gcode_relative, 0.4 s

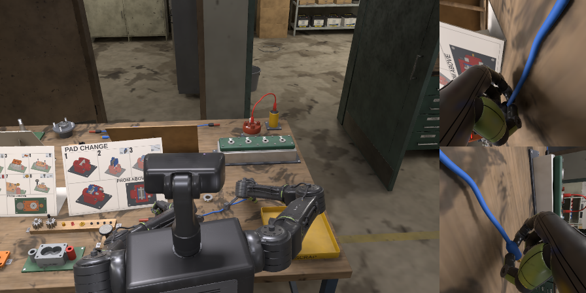R 607 -356 29, 10 -61 -79, 98 18 -1, 4, tips 20 34 107, 18 61 107, 6 45 63, -10 43 56, -22 42 50. L 571 87 6, -3 70 -71, -100 -4 0, 0, tips 17 -39 106, 20 -56 107, 7 -45 63, -10 -43 56, -22 -42 51. Base. Camera -554 38 1106, 82 -17 -55, -20 -98 0

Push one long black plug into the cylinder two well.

T1 G91 G1 X0.0 Y0.0 Z0.0 A0.0 B0.0 C0.0 S0.3
T1 M100 (thumb) -1.7 -0.1 -0.7
T2 G91 G1 X0.0 Y0.0 Z0.0 A0.0 B0.0 C0.0 S3.4
T2 M100 (thumb) -2.0 14.6 10.2
T2 M100 (index) -2.6 -12.9 8.1
T2 M100 (middle) 0.0 0.9 5.0
T2 M100 (ring) 0.2 1.6 3.1
T2 M100 (little) -0.7 -0.9 1.2
